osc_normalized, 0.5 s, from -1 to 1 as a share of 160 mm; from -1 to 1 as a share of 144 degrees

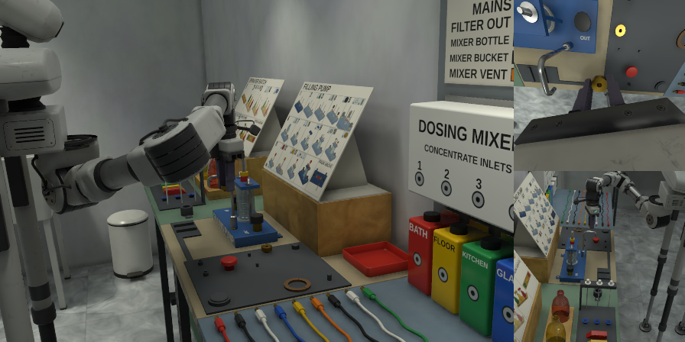R 598 32 173, -1 -1 -100, 30 -95 0, 26. Base. Camera 315 -1135 485, 29 93 -23, 95 -31 -5

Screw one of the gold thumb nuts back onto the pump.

[0.424, 0.494, 0.252, 0.004, -0.002, 0.215, 1.00, 0.000, 0.000, 0.000]
